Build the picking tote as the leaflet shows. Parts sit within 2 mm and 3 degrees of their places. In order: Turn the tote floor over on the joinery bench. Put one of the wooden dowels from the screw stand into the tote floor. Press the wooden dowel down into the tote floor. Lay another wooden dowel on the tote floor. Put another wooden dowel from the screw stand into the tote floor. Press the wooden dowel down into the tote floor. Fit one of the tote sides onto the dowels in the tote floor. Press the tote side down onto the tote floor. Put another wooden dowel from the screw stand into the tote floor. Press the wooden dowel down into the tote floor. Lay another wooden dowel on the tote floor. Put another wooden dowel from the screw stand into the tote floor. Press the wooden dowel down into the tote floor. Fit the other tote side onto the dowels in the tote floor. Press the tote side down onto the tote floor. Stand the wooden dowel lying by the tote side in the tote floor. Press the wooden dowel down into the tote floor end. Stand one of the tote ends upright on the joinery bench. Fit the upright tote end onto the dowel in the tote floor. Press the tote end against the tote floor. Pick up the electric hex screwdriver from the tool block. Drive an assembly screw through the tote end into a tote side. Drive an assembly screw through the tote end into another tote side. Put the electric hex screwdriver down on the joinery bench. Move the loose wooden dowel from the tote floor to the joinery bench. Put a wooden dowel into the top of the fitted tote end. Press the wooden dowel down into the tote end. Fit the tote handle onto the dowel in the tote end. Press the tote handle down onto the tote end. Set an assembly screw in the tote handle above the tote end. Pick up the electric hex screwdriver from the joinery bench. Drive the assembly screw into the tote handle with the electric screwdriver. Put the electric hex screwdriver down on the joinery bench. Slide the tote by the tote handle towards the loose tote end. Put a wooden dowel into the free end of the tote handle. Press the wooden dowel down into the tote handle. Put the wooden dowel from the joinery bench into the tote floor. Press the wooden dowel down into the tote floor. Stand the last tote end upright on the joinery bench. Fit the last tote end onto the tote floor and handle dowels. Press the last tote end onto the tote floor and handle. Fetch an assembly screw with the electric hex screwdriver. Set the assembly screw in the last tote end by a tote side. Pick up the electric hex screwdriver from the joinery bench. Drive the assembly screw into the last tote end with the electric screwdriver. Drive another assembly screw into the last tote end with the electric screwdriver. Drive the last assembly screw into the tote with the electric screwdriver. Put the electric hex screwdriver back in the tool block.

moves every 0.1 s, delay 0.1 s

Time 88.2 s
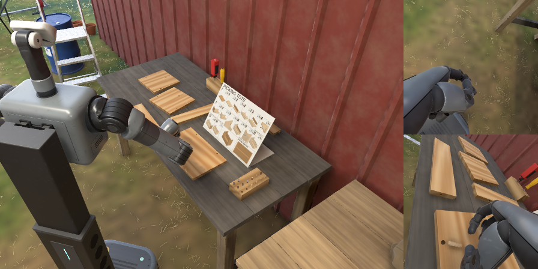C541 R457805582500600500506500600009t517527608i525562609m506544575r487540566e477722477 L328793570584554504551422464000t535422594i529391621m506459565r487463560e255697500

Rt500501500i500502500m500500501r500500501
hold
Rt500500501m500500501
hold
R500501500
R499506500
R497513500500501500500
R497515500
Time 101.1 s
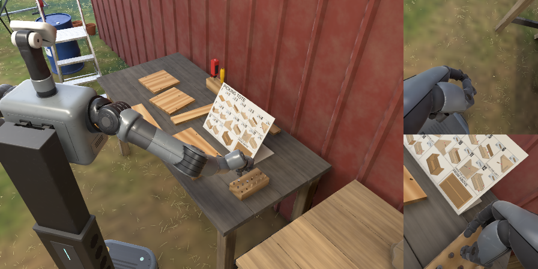C541 R549795513500600503554497584006t517530624i525562625m506544575r487540567e493691437 L328793570584554504551422464000t535422594i529391621m506459565r487463560e255697500

R527502476501494499500e507496518
R509502488
hold
hold
hold
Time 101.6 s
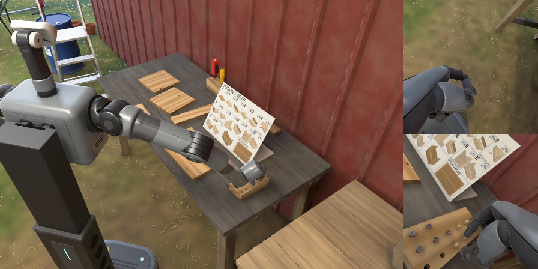C541 R560796503501600504546496588006t517530624i525562625m506544575r487540567e497686445 L328793570584554504552422464000t535422594i529391621m506459565r487463560e255697500

hold
hold
hold
R499501499
hold
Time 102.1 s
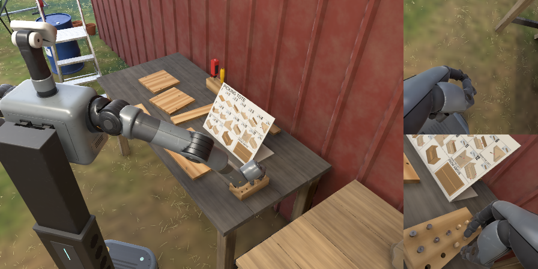C541 R559796503501600504547496588006t517530624i525562625m506544575r487540567e497686445 L328793571584554504552422464000t535422594i529391621m506459565r487463560e255697500

hold
R500501501
R499506502
R498510503
R499511503
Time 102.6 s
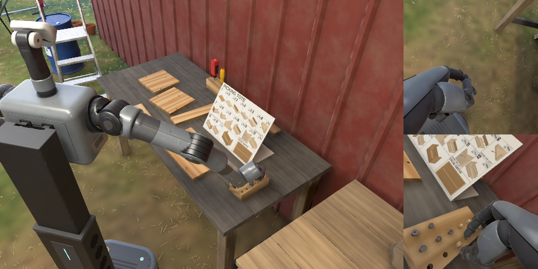C541 R559798503501600504547496588006t517530624i525562625m506544575r487540567e497688445 L328793571584554504551422464000t535422594i529391621m506459565r487463560e255697500

R499511502
R500510501
R500509500
R500505500
hold
